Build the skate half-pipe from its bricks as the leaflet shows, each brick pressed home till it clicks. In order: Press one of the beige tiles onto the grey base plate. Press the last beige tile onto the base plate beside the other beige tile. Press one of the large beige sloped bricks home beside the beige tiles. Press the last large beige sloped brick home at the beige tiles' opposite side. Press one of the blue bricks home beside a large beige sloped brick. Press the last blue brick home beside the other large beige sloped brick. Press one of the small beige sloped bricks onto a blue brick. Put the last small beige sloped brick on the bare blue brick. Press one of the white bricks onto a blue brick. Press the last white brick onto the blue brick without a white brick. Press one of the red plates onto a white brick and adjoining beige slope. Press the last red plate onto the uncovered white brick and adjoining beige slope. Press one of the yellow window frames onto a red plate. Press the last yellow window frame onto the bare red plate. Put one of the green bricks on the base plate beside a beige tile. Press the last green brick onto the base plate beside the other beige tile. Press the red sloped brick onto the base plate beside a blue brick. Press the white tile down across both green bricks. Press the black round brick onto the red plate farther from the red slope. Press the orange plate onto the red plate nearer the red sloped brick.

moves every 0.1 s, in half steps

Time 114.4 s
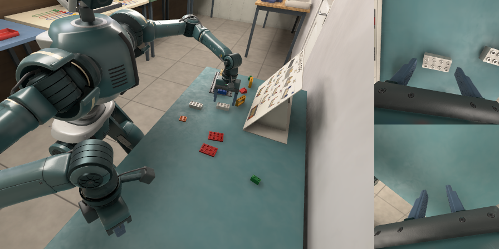C541 R465623301501600500561500421039e392583288 L552650464499600500405499530082e506578519

L500502500
L500516500
L500530500502500499488
L500534500
L500528500
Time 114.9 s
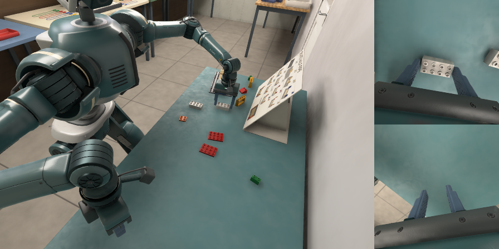C541 R465623301501600500561500421039e392583288 L552656464500600501405500530070e506580518

L498516501
hold
hold
L500500500500498500485
hold
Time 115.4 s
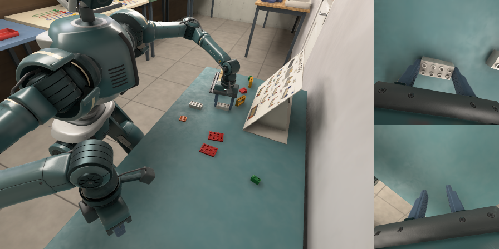C541 R465623301501600500561500421039e392583288 L552657464500600501404500529063e506581518

hold
hold
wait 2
L500472507500500500490
L500446517
L503442542500498500500
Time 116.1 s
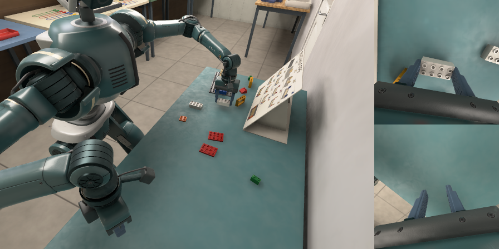C541 R465623301501600500561500421039e392583288 L552650467500600501404500529063e505579520

L504456566
L504470584498496501500
L503482589
L503494589501496502500
L502504585e465492530
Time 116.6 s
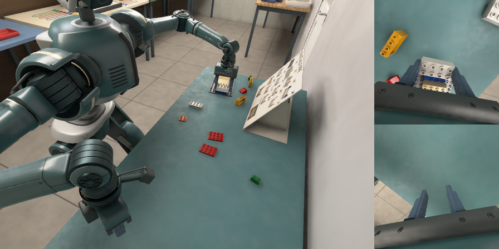C541 R465623301501600500561500421039e392583288 L553644489499600500403499526062e494576531

L502514568502498499500
L502518548502498499500
L500516524
hold
L500500500
hold
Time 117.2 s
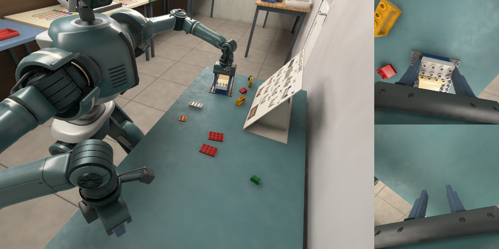C541 R465623301501600500561500421039e392583288 L553647498499600501403499525062e490576534

L500500500
L502506503
L504512505500498500500
L502514503
L501512502
L501514502
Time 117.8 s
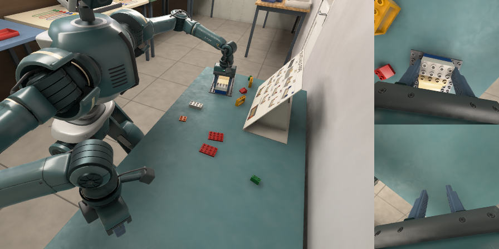C541 R465623301501600500561500421039e392583288 L553650498499600501403499524062e491576534

L501522502
L501528502
L500534500
hold
hold
L500522503
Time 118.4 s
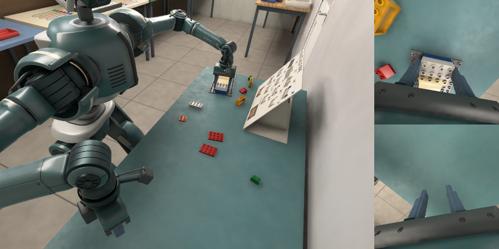C541 R465623301501600500561499421039e392583288 L553650498500600502403500524063e491577533

L500512503
L500508500
L500508500
hold
hold
L501502502
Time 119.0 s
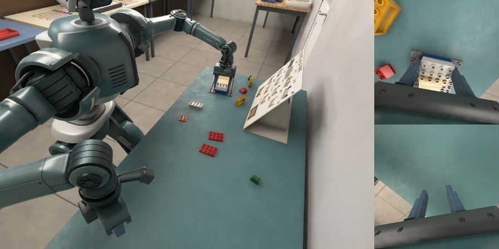C541 R465623301501600500561500421039e392583288 L553650498500600502403500524062e491577534

L501498502
L501496502
hold
L501502502
L500508503
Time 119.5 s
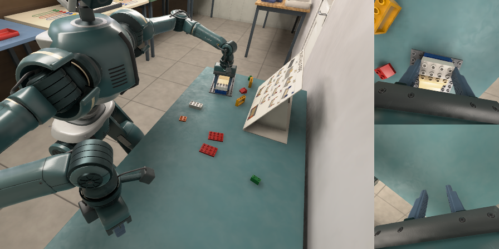C541 R465623301501600500561500421039e392583288 L553649499499600501403499524062e491577534

L498516501
L498522501
L498528501
L498532501
hold
L498526501
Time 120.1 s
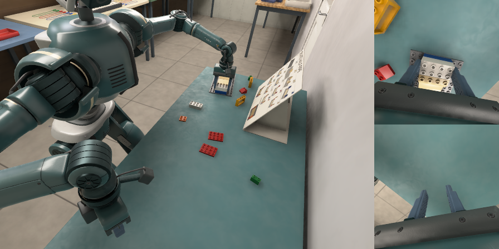C541 R465623301501600500561499421039e392583288 L553651499500600501403500524063e491577533

L498514501
L498504501
L498500501
hold
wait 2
L500500500500500500510
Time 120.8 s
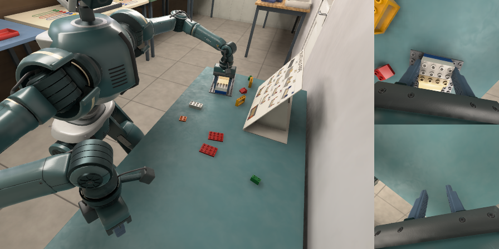C541 R465623301501600500561500421039e392583288 L553651499500600501403500524062e491577534

L500500500500500500508
hold
hold
hold
hold
L500472500
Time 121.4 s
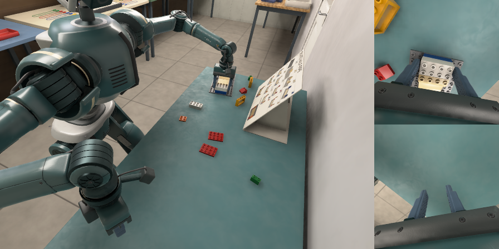C541 R465623301501600500561500421039e392583288 L553650499500600501403499524070e490577534

L499446498500500500511
L487440489500502500500
L475454476
L455470458498504501500
L438484441498506501500
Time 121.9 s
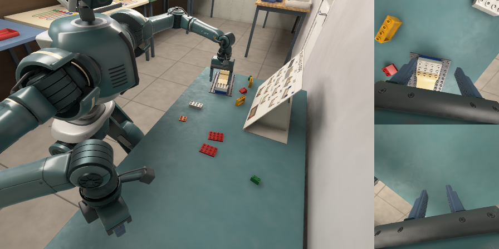C541 R465623301501600500561500421039e392583288 L546638492500600501404500527081e488574536

L428494431500508500500
L426502428500506500500e503496500
L423510427500506503500e508496497
L424516426498508501500e515500489
L427528430498508501500
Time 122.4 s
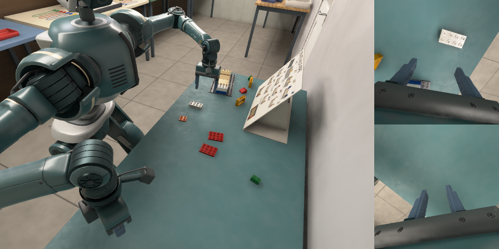C541 R465623301501600500561500421039e392583288 L527640472500600501406500533081e488574536

L431540436498506501500
L452548454498504501500
L470546472500504500500
L486530488
hold
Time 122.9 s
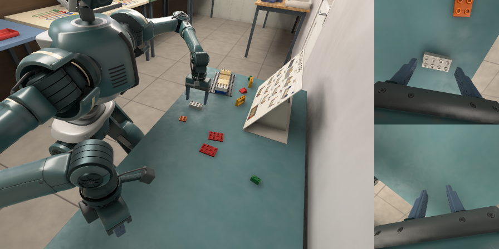C541 R465623301501600500561500421039e392583288 L518650464500600501407500536081e493578532

L500502500
hold
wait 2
L500516500
L500532500500500500489
L500536500
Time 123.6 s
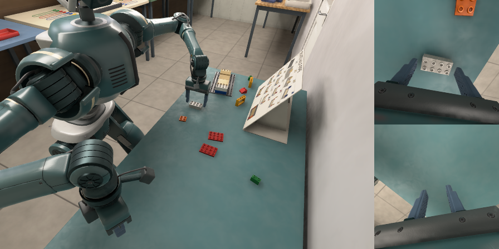C541 R465623301501600500561500421039e392583288 L518654464500600501407500536075e494579531

L500528500
L500514500
L500504500
hold
L500500500500500500484
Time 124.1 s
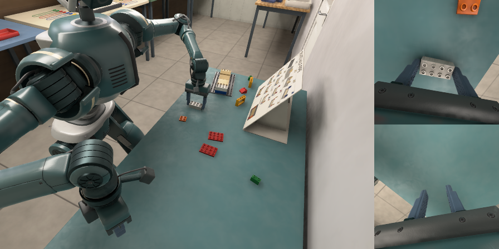C541 R465623301501600500561500421039e392583288 L518657464500600501407500536069e494580531

hold
hold
hold
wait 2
L506466508
L511434519500498500500
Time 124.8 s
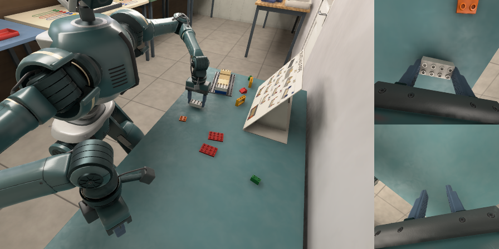C541 R465623301501600500561500421039e392583288 L519652465500600500407500536063e493579531

L526426543
L538438566501498502500
L547450582501496502500
L550460590500496500500
L551470591500496500500
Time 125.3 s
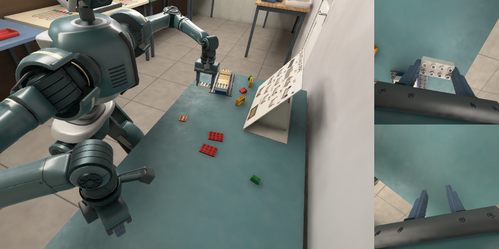C541 R465623301501600500561500421039e392583288 L529638484499600500406500533063e482575539

L552478593
L554482595502496499500
L554484595
L554486595502496499500
L554490595
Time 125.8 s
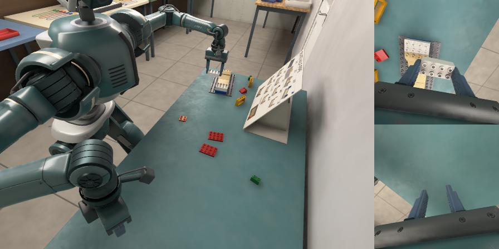C541 R465623301501600500561500421039e392583288 L543633509499600500405499530063e476574542

L554494595502496499500
Re502500499 L554496595e517492493
L556498595500496500500
L558496594
L554502595502496499500
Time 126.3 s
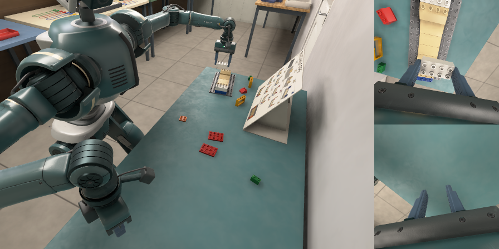C541 R465623301501600500561500421039e392583288 L555632532499600499404499528063e482573539

L552506593
L549510585
L546514573503498500500
L532530551
L517546527502498499500
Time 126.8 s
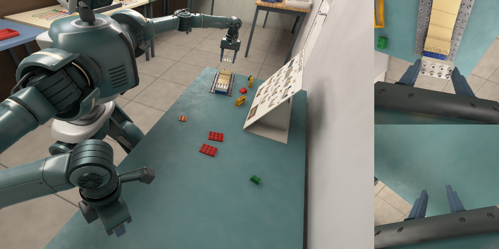C541 R465623301501600500561500421039e392583288 L566637554499600500403499525063e496575529

L508558511
L502560503
L502542499
L500518500
hold
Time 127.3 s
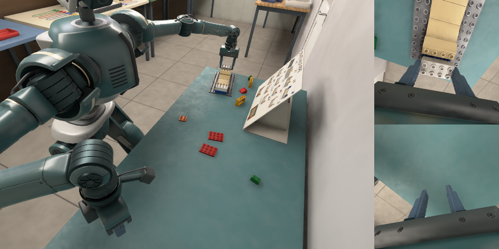C541 R465623301501600500561500421039e392583288 L567647555499600500403499525063e499580527

hold
L501506494
L501512487500498500500
L502512489
L500510497
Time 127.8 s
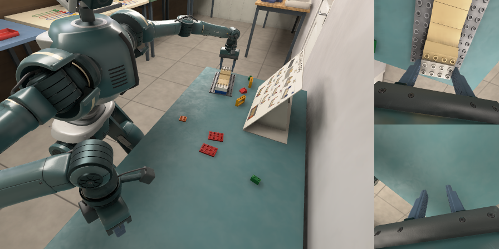C541 R465623301501600500561500421039e392583288 L567649553500600500403499524063e499581527

L500514500
L500520500
L500528500501500502500
L500532500
hold
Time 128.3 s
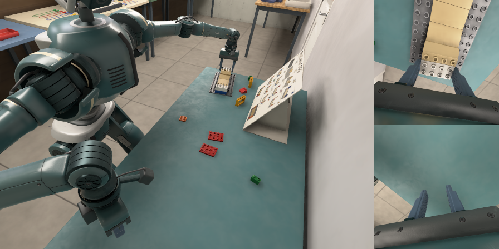C541 R465623300501600500561500421039e392583288 L567650553500600501403500524063e500582526

hold
L500514500
L500502500
L500500500
hold
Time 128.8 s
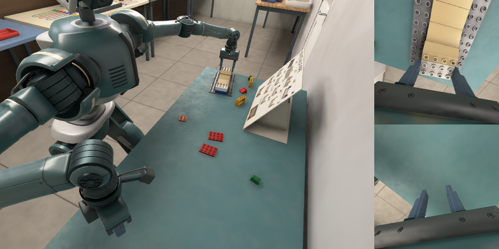C541 R465623301501600500561500421039e392583288 L567650553500600501403500525063e499581526

hold
L499500498500500500510
L499500498500500500508
hold
hold
hold
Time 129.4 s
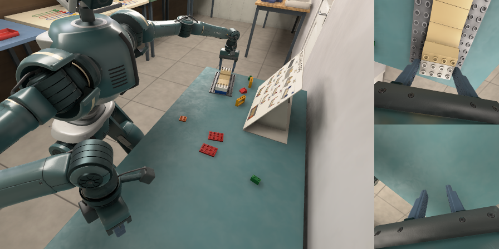C541 R465623301501600500561500421039e392583288 L567650553500600501403499525071e498581527

hold
L500470500
L499444498500500500511
L495444484
L491462460
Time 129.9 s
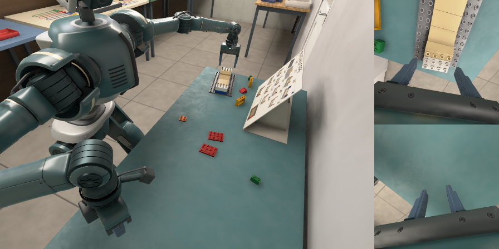C541 R465623301501600500561500421039e392583288 L567641550500600501403500525082e496577529

L485476435
L479484414498498501500
L477492400e475488520
L477494396e485490513
L477496393500498500500e493494507
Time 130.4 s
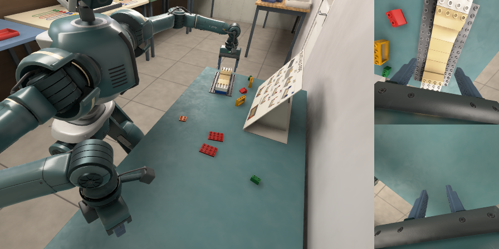C541 R465623301501600500561500421039e392583288 L562638526500600501403500524082e489574535

L475498394e498498501
L477500393e506498495
L477500393e513498491
L477500393498498501500e519500486
L475502394e524500482
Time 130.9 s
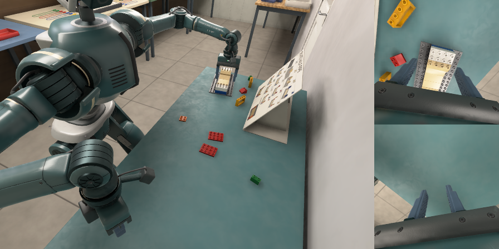C541 R465623301501600500561500421039e392583288 L556638498500600501402500522082e491574534

L475504394e530500476
L477504393e533500471
L477504393e534498465
L477506396498498501500
L477506396
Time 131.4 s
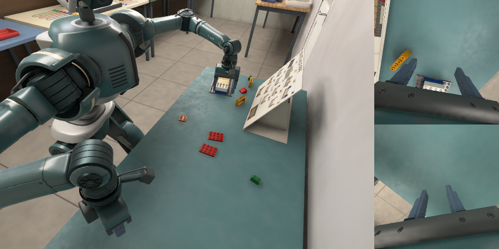C541 R465623301501600500561500421039e392583288 L550639470500600501402499521082e500573526

L477508396
L475508394
L475510394499498498500
L475512394e544500431
L477514396
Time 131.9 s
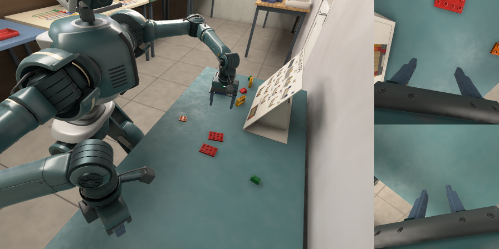C541 R465623301501600500561500421039e392583288 L545641441500600500402500520082e512575510

L479516396
L478522398498498501500
L476526399
L478532405
L483538426
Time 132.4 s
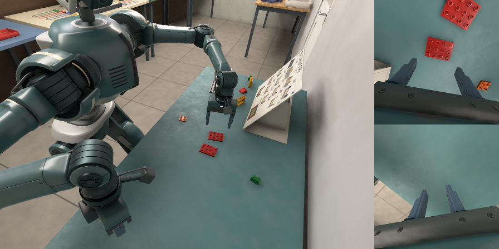C541 R465623301501600500561500421039e392583287 L539648415500600500402500519082e521579488

L489542451
L495528476
hold
hold
hold
hold
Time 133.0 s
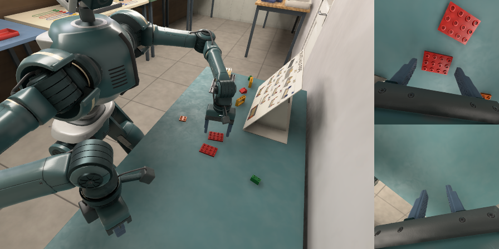C541 R465623301501600500561500421039e392583288 L538653411500600500402500519082e522582482

L501510502
L501522502502500499489
L501526502
L500520500
hold
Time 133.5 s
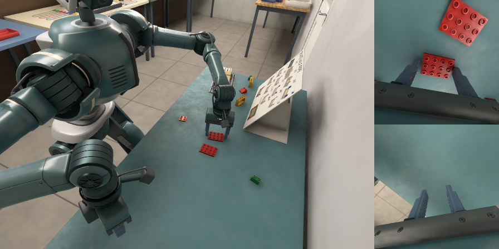C541 R465623301501600500561500421039e392583288 L539658411500600501402500519071e521584481

L500504500
hold
L500500500500500500484
hold
hold
hold
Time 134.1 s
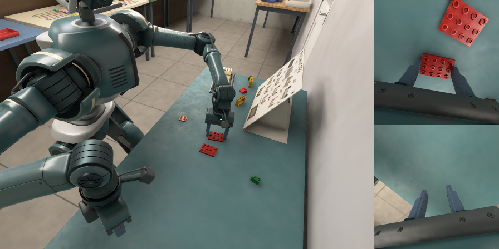C541 R465623301501600500561500421039e392583288 L539658411500600501402500519063e521584481

hold
hold
L502472513
L507444530
L513442559
L518458583
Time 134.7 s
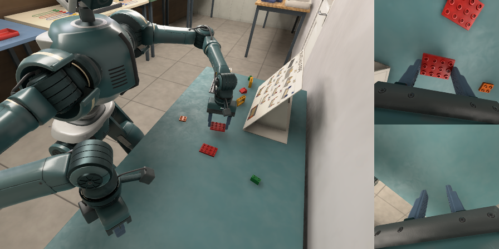C541 R465623301501600500561500421039e392583288 L540649417501600500402501519063e521580488

L522470598
L523476600501502502500e473476582
L524482601
L524484601500502500500
L522486602
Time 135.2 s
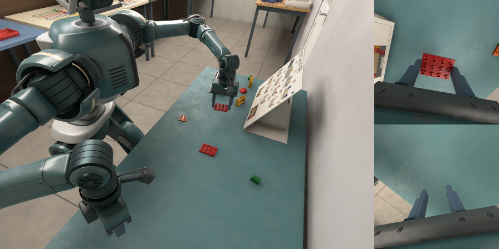C541 R465623301501600500561500421039e392583287 L546643447500600500402500520063e512575510

L522488602
L522492602501502502500
L523492604
L523494604
L525494603502500499500e460492544
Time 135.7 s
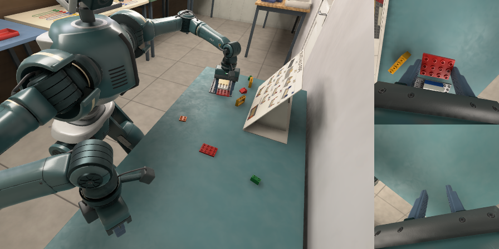C541 R465623301501600500561500421039e392583287 L551640472500600500402500521063e500575525

L522496602502502499500
L522496602
L522498602
L525498603
L523498604500502500500
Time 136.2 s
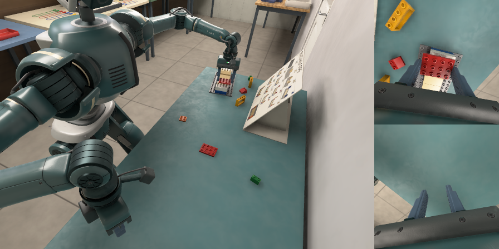C541 R465623301501600500561500421039e392583288 L557640502500600500403500522063e491574533

L522500602
L522500602
L525502603
L525502603502502499500
L524504601
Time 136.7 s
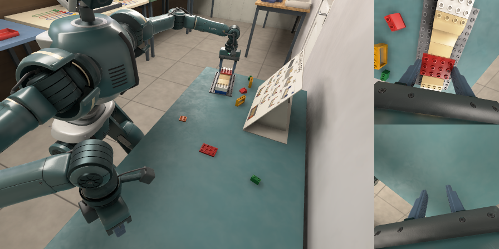C541 R465623301501600500561500421039e392583288 L563640529500600500403500524063e489575535

L522508602e519500489
L522510598e528502480
L520512582502502499500e530508476
L515516561e531510475
L509512533
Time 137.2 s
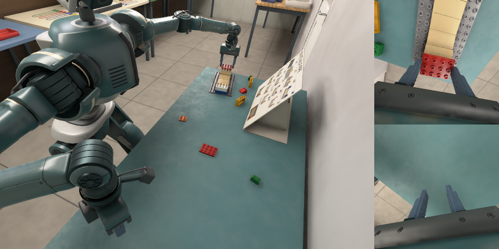C541 R465623301501600500561500421039e392583288 L567643551500600500403500525063e495577530

hold
hold
hold
L500506500
L502514499
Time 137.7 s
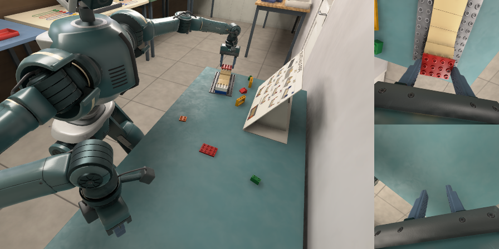C541 R465623301501600500561500421039e392583288 L567644551500600501403500525063e496577529

L500514497
L500512497
L500516500
L500526500
L500534500
